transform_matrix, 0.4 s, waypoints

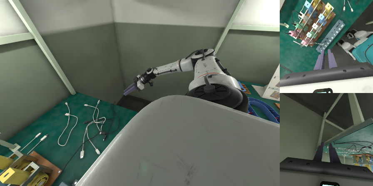R 496 -485 72, 63 43 -65, -56 83 0, 22. L 329 292 340, 0 0 -100, -56 -83 0, 14. Base. Head -59 42. Camera 114 -71 566, 38 -63 -67, -85 -52 0
right matrix: -0.538 -0.564 0.627 0.496 -0.367 0.826 0.428 -0.485 -0.759 0.000 -0.651 0.072; gripper: 0.022
left matrix: 0.831 -0.556 0.002 0.329 -0.556 -0.831 -0.002 0.292 0.003 0.001 -1.000 0.340; gripper: 0.014
base: 0.000 0.000 0.000
head: -1.025 0.735

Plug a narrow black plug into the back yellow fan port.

right matrix: -0.538 -0.562 0.628 0.496 -0.367 0.827 0.426 -0.485 -0.759 -0.001 -0.651 0.072
left matrix: 0.831 -0.556 0.002 0.328 -0.556 -0.831 -0.001 0.293 0.002 0.000 -1.000 0.340
base: -0.056 -0.006 0.233
head: -1.024 0.734
